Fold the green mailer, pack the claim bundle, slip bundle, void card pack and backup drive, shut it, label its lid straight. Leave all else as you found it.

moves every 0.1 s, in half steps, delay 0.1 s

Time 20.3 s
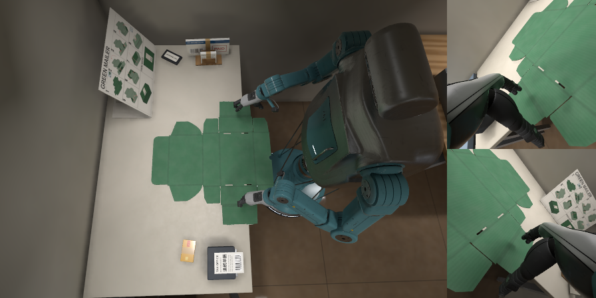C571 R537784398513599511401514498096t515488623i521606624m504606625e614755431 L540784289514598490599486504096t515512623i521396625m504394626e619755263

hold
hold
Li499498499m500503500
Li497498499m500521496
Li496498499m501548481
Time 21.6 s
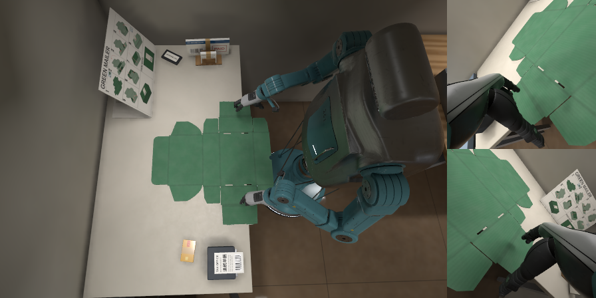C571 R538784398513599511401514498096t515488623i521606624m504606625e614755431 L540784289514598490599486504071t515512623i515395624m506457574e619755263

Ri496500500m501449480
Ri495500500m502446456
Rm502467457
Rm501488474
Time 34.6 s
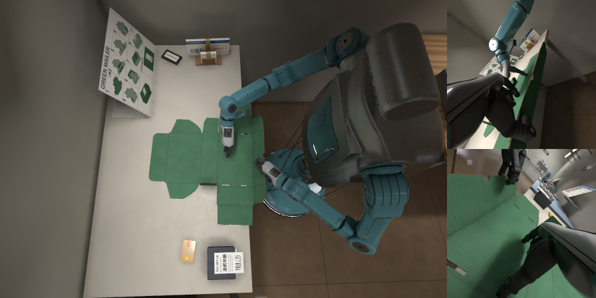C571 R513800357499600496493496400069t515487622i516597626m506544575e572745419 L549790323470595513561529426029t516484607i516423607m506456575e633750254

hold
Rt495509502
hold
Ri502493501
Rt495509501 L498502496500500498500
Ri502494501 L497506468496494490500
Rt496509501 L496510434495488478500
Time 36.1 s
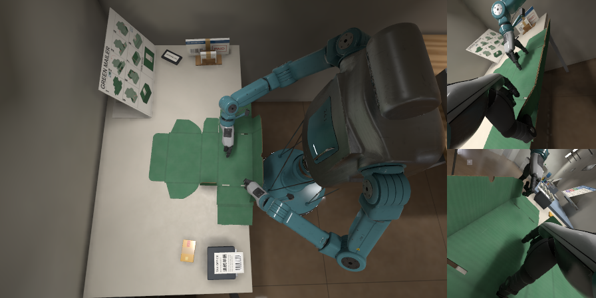C571 R513800357499600496493496400069t515487622i515598626m506544575e572745419 L534792302496600505562507422029t517484607i516423607m506456575e612744242

L445496547500522500500
Rt495507501 L462498563500526500500
L486502572500530500500t499500500
L504504572500532500500
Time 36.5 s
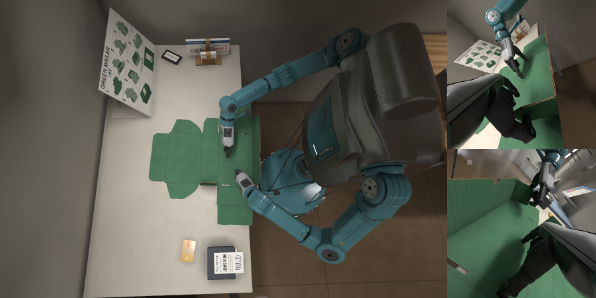C571 R513800357499600496493496400069t515487622i515598626m506544575e572745419 L528792314497600505548506412029t516484607i516423607m506456575e597746249

L522508571502530500500
L534514567502528500500
L545524557500526500500
Rt496507501 L549524543500520498500
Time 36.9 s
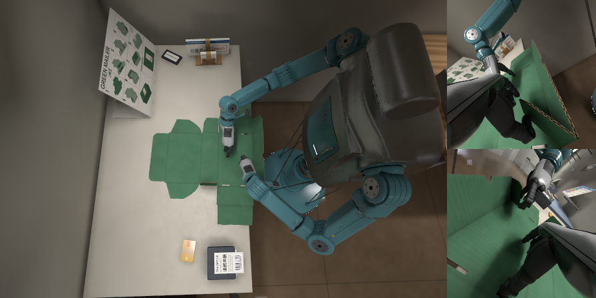C571 R513800357499600496493496400069t515487622i515598626m506544575e572745419 L536795329498600506526507404029t515484607i516423607m506456575e594748255

L526484517500508498500t501500500
L496432488500496500500
L479408469502492500500
L477410457504492500500e487480468
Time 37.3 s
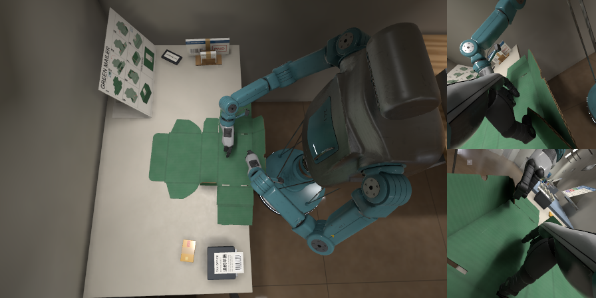C571 R513800357499600496493496400068t515488622i515598626m506544575e572745419 L536781326498600507527508404029t516484607i516423607m506456575e593746252

L484440434506496500500e509476452
L490474408510500502500e534470435
L495496392514502502500
Ri503493501 L497504388514502502500
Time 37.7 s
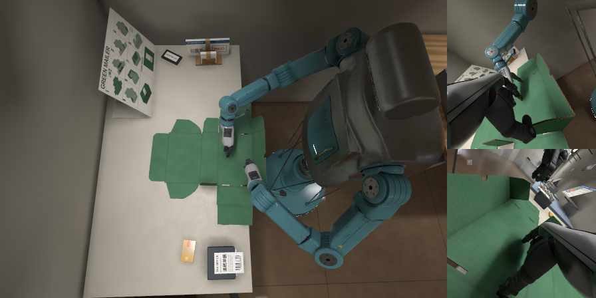C571 R513800357499600496493496400068t515488622i515598626m506544575e572745419 L535775310496599514528515405029t516484607i516423607m506456575e599740240

L497506390514502502500
Ri502493501 L497508390514502502500
L497512392514502504500
Ri502492502 L499518394514502504500
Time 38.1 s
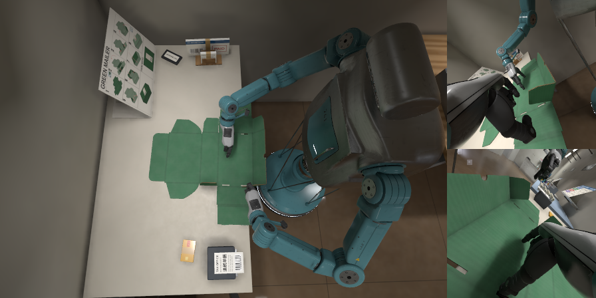C571 R513800357499600497493496400069t515488622i516598625m506544575e572745419 L535777284493596526525527407029t516484607i516423607m506456575e608733229

Ri502491502 L498542410512502502500
L498570430508500502500
L497592460504500500500
L498600484
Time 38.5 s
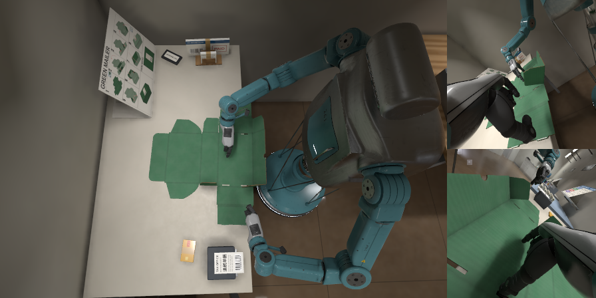C571 R513800357499600496493496400068t515488622i516598625m506544575e572745419 L535792271492594532525533409029t516484607i516423607m506456575e609735231

L498568498
L498526502
hold
hold
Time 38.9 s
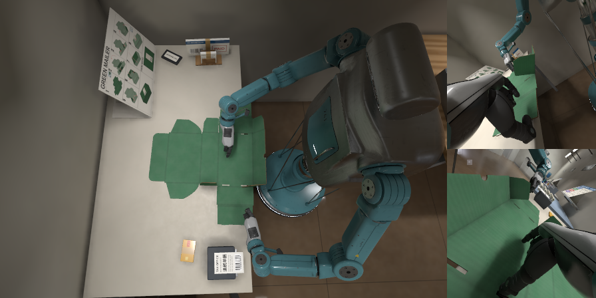C571 R513800357499600496493496400068t515488622i516598625m506544575e572745419 L535798271492595531525532409029t516484607i516423607m506456575e607738235

L498502500
hold
L498506500
L498518500
L498530502
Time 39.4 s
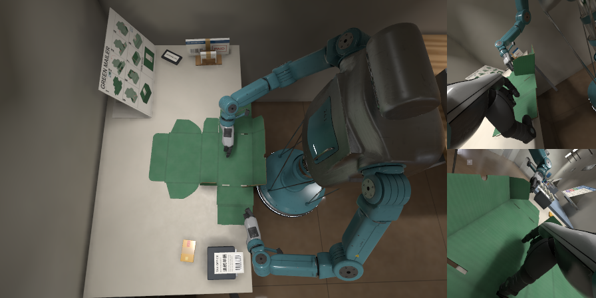C571 R513800357499600496493496400068t515488622i516598625m506544575e572745419 L535799271492595531525532409029t516484607i516423607m506456575e607739236

L498536504
L498532506
L497522520
L495506530
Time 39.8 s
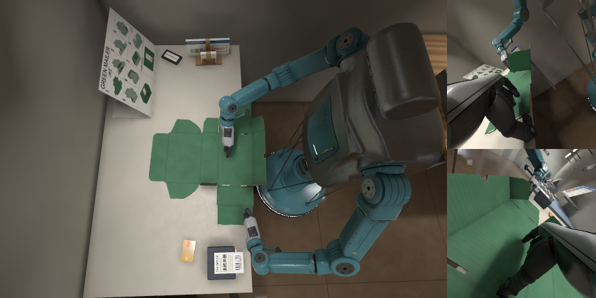C571 R513800357499600496493496400068t515488622i516598625m506544575e572745419 L535805272492595531525532409029t517484607i516423607m506456575e606741239

L497482524t498500500
L498464514t498499500
L498450510
L498440514
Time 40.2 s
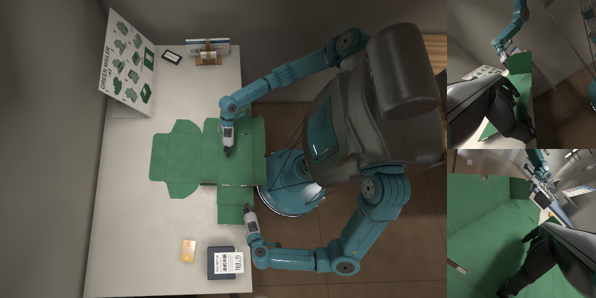C571 R513800357499600496493496400068t515488622i516598625m506544575e572745419 L535800277492595531525532409029t515484607i516423607m506456575e608740237

L499432524
L499426536
L499422550
L498424566
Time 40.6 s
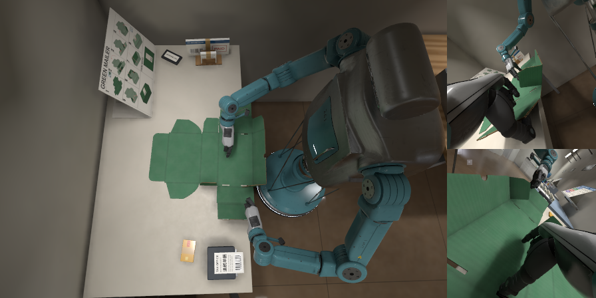C571 R513800357499600496493496400068t515488622i516598625m506544575e572745419 L535783285492595531525532409029t515484607i516423607m506456575e610736232

L498432580t501499499
L498442592
L499458602
L499472604
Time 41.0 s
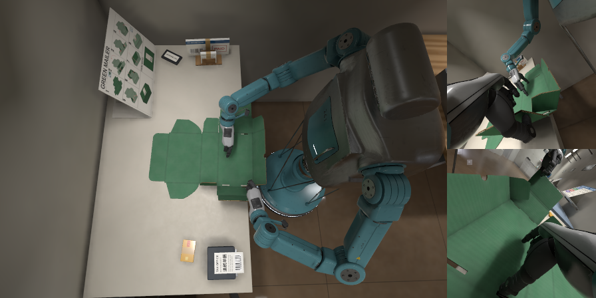C571 R513800357499600496493496400068t515488622i516598625m506544575e572745419 L535770304492595531525532408028t516483607i516423607m506456575e605737234

L499486602t500501500
L500492580
L500486508
Ri501492502 L497472450
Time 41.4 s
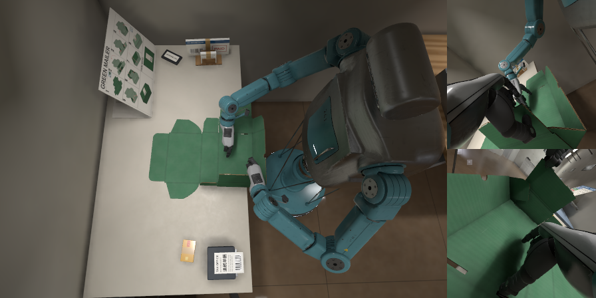C571 R513800357499600496493496400068t515488622i516598625m506544575e572745419 L536767318492595531525532408029t516484607i516423607m506456575e600741240

L497450466
L498438510
L495458520
hold
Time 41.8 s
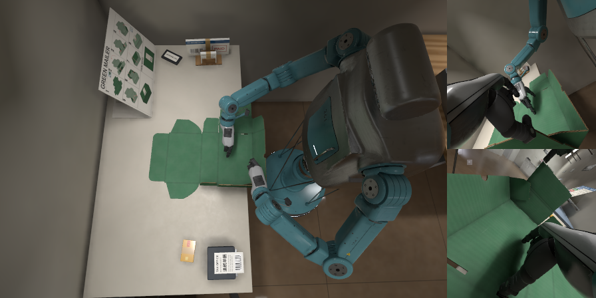C571 R513800357499600496493496400068t515488622i515598626m506544575e572745419 L536757315492595531525532409029t516484607i516423607m506456575e598737237

hold
Ri502493501
hold
Lt500500501i500499502
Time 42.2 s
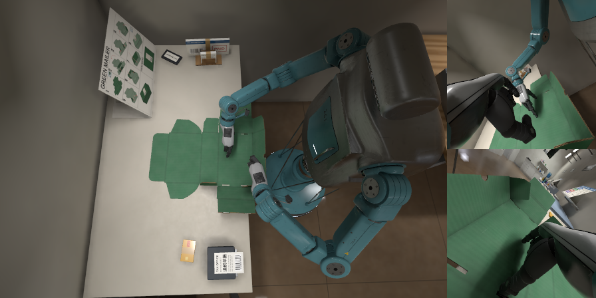C571 R513800357499600496494496400068t515488622i515598626m506544575e572745419 L536756315492595531525532409029t516484607i516423607m506456575e597738237

Lt501504507i500494509m500500509
Lt504512514i501484516m499489531
Ri502492502 Lt499521515i502480514m498460546
Lt498522509i505481507m499447539
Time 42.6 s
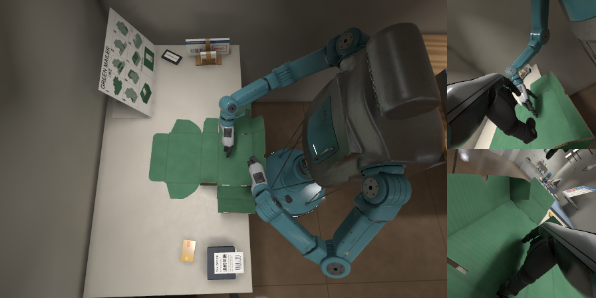C571 R513800357499600497493496400068t515488622i515598625m506544575e572745419 L536756315492595531525532409056t518496621i517406623m505445607e597738237

Lt498516502i503489501m499452518
Lt499507499i503495499m500473503
Lt499503499m500487499
hold
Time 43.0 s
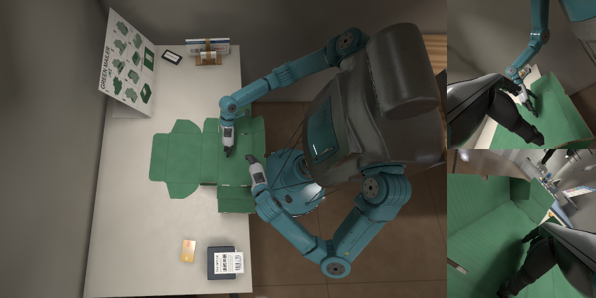C571 R513800357499600496493496400068t515488622i515598626m506544575e572745419 L536756315492595531525532409096t515512623i521398625m504395625e597738237

Lt500501500
Rt497506501
hold
hold
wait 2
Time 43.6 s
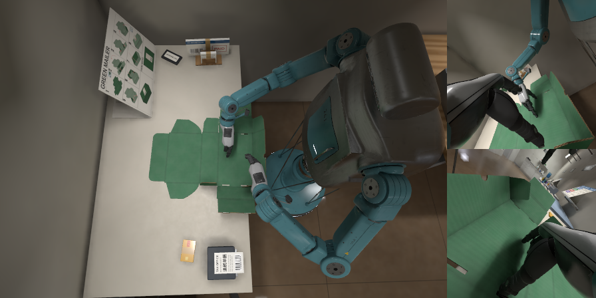C571 R513800357499600496494496400068t515488622i516598626m506544575e572745419 L536756315492595531525532409096t515512623i521398626m504394625e597738237

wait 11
Ri503492502
Rt497507502i502492502 Li500498499m500501500
R506496502t499515503i500491501 L488502510496500500500t500494501i500504500m500507500
R508452504t500518501i500489496 L471504523488500498500t500489501i500509499m500512500
R511416520498508500500t501516497i499493494 L461506535482498494500t500488501i500506499m500512500
R525412547498524500500t501510491i499494488 L461508537480498493500t500494500i500504498m500505500
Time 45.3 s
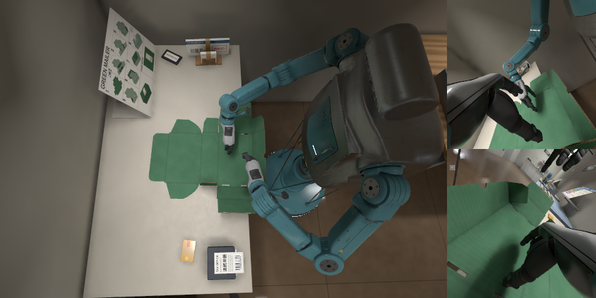C571 R515789360499600496489496401044t515506622i515586622m506544575e573744423 L529757320495597522526523406078t515501624i521408626m504406625e589738242

R540426567496538500500t501511484i500492485e564510576 L463508537480498495500t500495500i500500499m500504500
R546434579496544500500t501508488i500497493e578510578 L461508537480496495500i500501500m500502500
R556446580496548500500t500504492i501497494e588506574 L461520539482496496500t500491500i500504500m500504500
R566460574498550500500t499503499i500497500m500500499e600502569 L461536543482498496500t500499500i500501500m500501500
